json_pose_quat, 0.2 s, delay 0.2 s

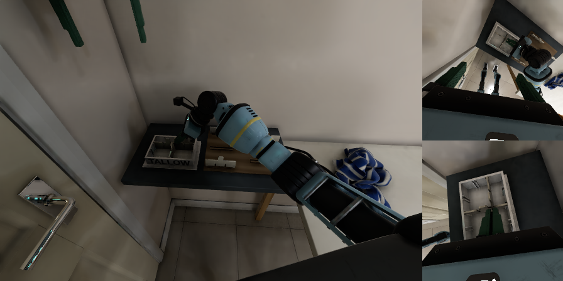R 644 -1 61, 17 59 -79, 96 -28 -1, 3. L 591 90 414, 0 0 -100, 0 -100 0, 110. Base. Camera 174 -19 498, 70 -16 -70, -23 -97 0
{"right": {"position": [0.644, -0.001, 0.061], "rotation": [0.197, -0.758, -0.566, -0.256], "gripper": 0.003}, "left": {"position": [0.591, 0.090, 0.414], "rotation": [0.000, 1.000, 0.000, 0.000], "gripper": 0.110}, "base": [0.000, 0.000, 0.000]}

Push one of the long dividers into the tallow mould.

{"right": {"position": [0.644, -0.001, 0.057], "gripper": 0.000}}
